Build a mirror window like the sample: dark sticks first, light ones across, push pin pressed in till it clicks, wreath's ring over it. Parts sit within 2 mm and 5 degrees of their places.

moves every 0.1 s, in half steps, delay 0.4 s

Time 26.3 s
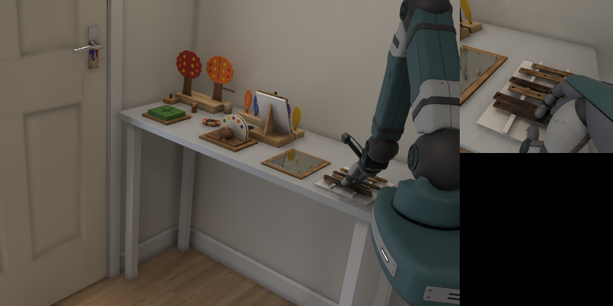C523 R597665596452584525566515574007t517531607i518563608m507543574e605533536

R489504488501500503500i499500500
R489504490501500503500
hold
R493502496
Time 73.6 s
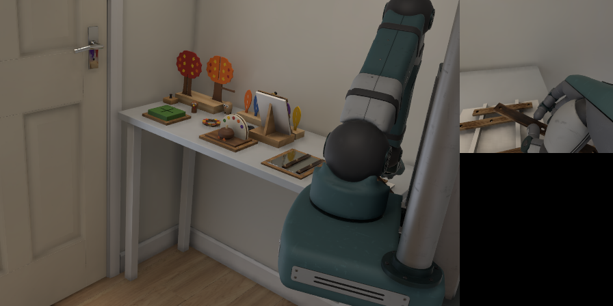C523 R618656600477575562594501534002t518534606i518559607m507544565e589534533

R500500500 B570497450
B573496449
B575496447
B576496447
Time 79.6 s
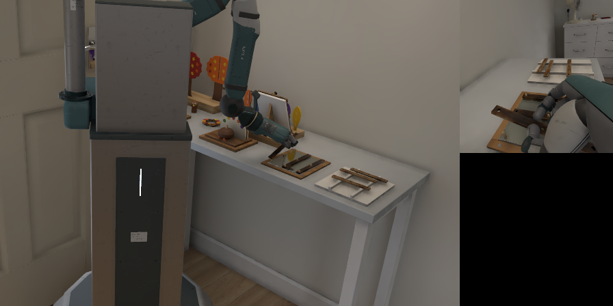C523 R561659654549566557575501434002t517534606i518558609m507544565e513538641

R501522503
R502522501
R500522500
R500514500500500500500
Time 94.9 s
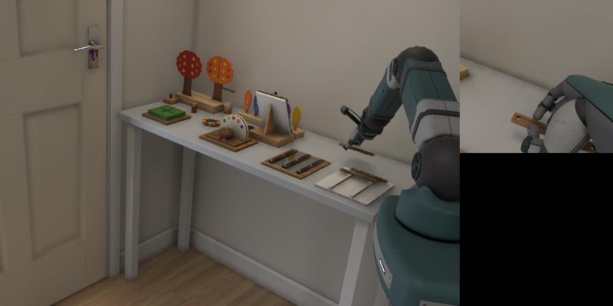C523 R611657655462586533562497579002t518534606i519558608m507544564e609563542

B557500495
B559500494
B557500494
B549500495
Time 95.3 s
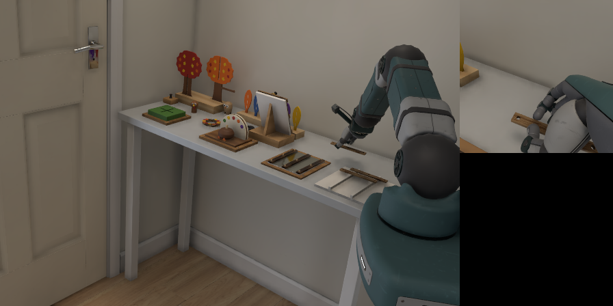C523 R600657657462586533562497578002t518534606i519558608m507544564e596563544

B536500496
B520500498
hold
hold
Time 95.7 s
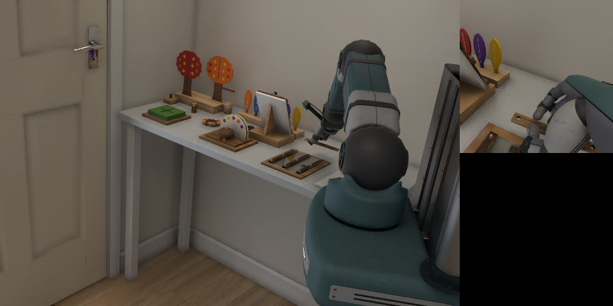C523 R579657661463587534564497577002t518534606i519558608m507544564e575563548

hold
hold
hold
hold
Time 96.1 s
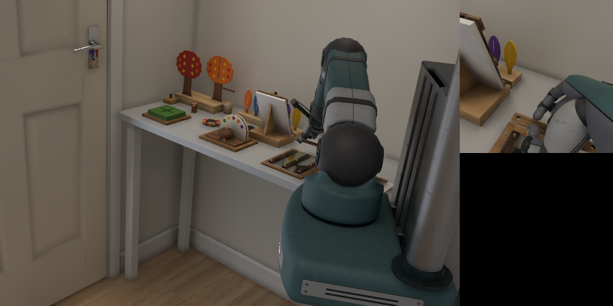C523 R576657662463586534564497577002t518534606i519558608m507544564e570563549

R498514499495502503500
R494530498491504508500
R494538498491504508500
R498536499494504504500
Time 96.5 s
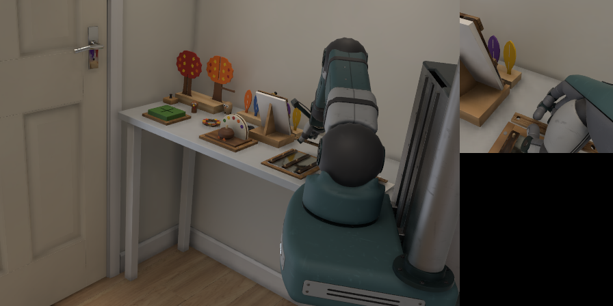C523 R576657662463586534564497577002t518534606i519558608m507544564e570563549

R500530500
R500522500
R500512500
R500504500
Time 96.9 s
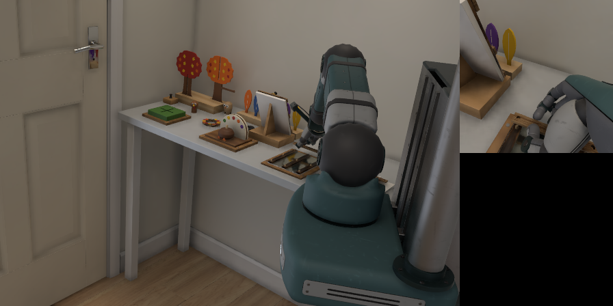C523 R575664662460587530566504575002t518534606i519558608m507544564e570569550

hold
hold
Rt501502499i500498499
Rt501500500i500499500
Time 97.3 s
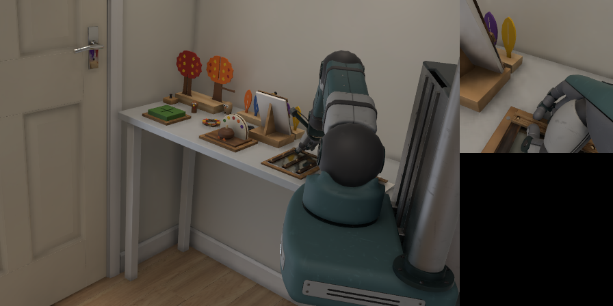C523 R575667662460587530566504575002t518534606i519558608m507544564e570571551

Rt500498500i500502500
Rt500495500i500505500
Ri499506500m500500501
Rt499498500m500499505
Rm500500506
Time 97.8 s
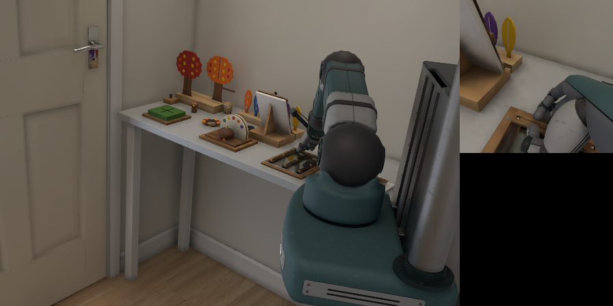C523 R575667662460587530566504575003t518533606i519558608m507544564e570571551

Rt500501500m500500506
Rm500500505
Rm500500504
hold
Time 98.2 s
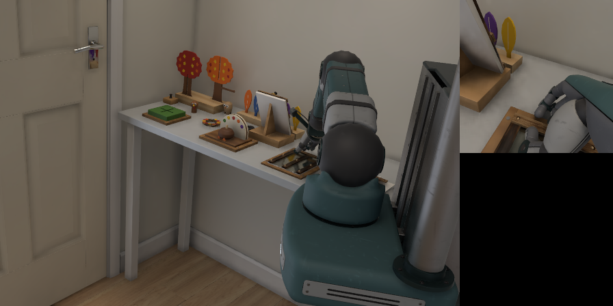C523 R575667662460587530566504575009t518529606i518564608m507544567e570571551

hold
R498490499t500501500i500499499
R497472497
R482460484500498500500
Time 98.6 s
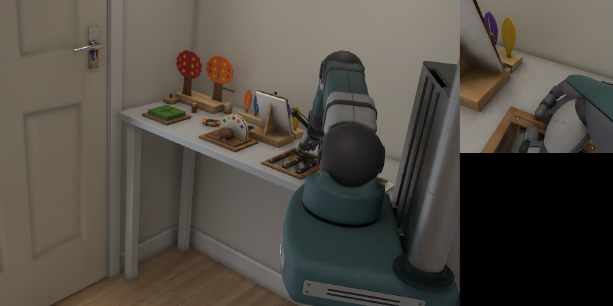C523 R575667662460587530566504575009t518530606i518564608m507544574e570571551

R459460463502494501500i500499500
R438468446504492501500
R425474435506490502500
R421478434506490502500
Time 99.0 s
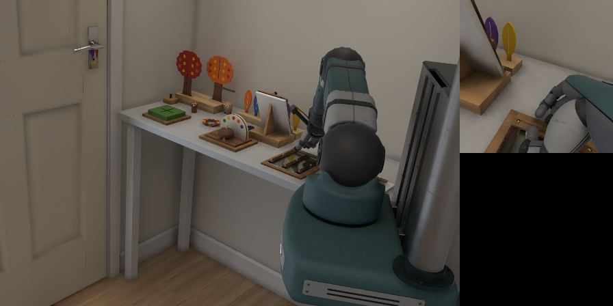C523 R573663660460587530566504575008t518530606i518564608m507544574e570566549

R423478434504490501500
R432482444504490501500
R447486457502492501500
R465492474502494501500
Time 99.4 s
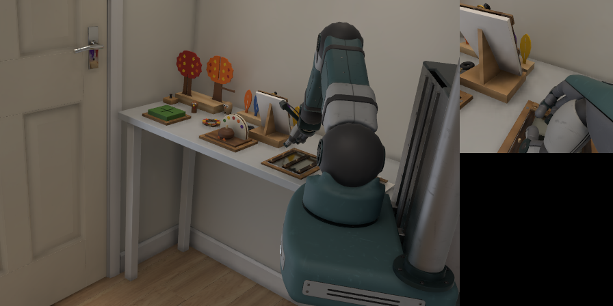C523 R559657648458585531561501579007t518531606i518563608m507544574e564552544

R483496488
hold
hold
hold
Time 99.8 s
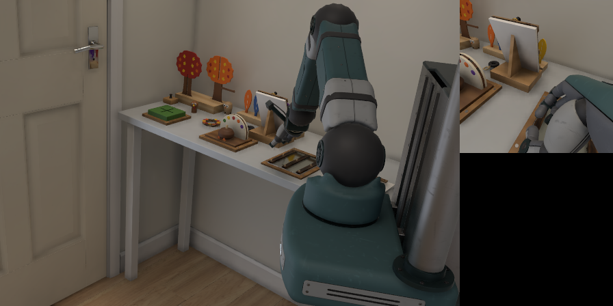C523 R549654639456584531557500582007t518531606i518563608m507544574e559544540

B497500499
B487500497
B473500494
B458500491
B447501488
